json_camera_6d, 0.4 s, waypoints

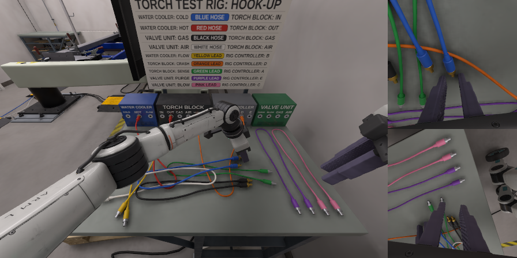R 334 108 347, -17 67 72, -51 56 -65, 27. L 209 114 590, 44 63 64, -15 -65 75, 23. Base. Head -2 41. Camera 489, 0 -76 -65
{"right": {"position": [0.334, 0.108, 0.347], "rotation": [0.842, 0.478, -0.249, -0.511, 0.562, -0.650], "gripper": 0.027}, "left": {"position": [0.209, 0.114, 0.590], "rotation": [-0.888, 0.418, 0.191, -0.146, -0.651, 0.745], "gripper": 0.023}, "base": [0.000, 0.000, 0.000], "head": [-0.027, 0.710]}

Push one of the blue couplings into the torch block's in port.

{"right": {"position": [0.334, 0.108, 0.348], "rotation": [0.842, 0.478, -0.249, -0.511, 0.562, -0.650], "gripper": 0.027}, "left": {"position": [0.194, 0.115, 0.589], "rotation": [-0.891, 0.413, 0.189, -0.143, -0.650, 0.746], "gripper": 0.023}, "base": [0.000, 0.000, 0.000], "head": [-0.027, 0.711]}
